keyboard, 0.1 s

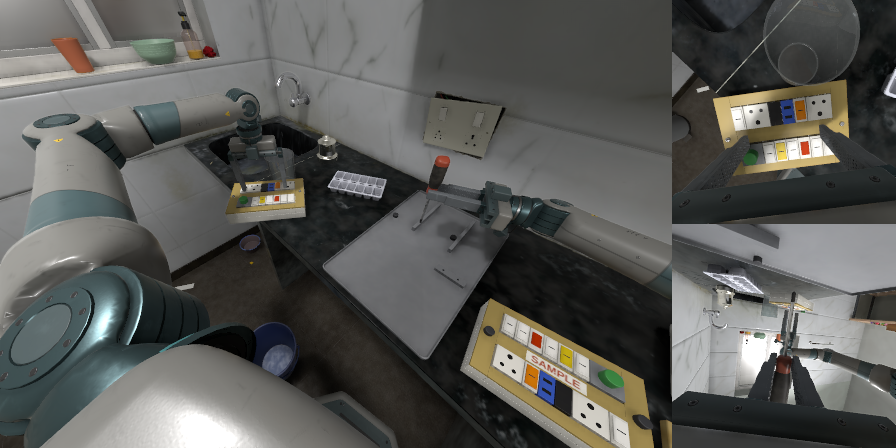R 251 351 469, -92 0 39, -39 0 -92, 27. L -249 459 645, 0 100 0, 99 0 14, 128. Base. Camera 1387, 0 71 70, 100 0 0

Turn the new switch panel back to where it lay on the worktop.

R> x10 L> f5
